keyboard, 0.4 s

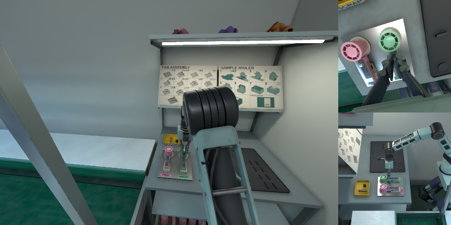R 93 520 532, -1 100 0, 99 1 -11, 8. Camera 605, 0 42 91, 100 0 0

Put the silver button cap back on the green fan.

> a1 f2 s1 x8
